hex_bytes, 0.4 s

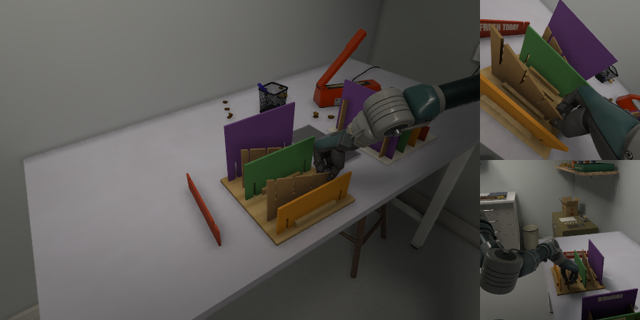R 195 484 558, 4 100 -5, -64 6 77, 0, tips 16 39 124, 22 55 126, 4 53 125, -13 48 122, -28 51 109. Base. Camera 544, -2 61 79, 100 4 0

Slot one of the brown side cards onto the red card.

8177F26A7800800800FFF8008008008008008007FD80E804800800800800800800800800800
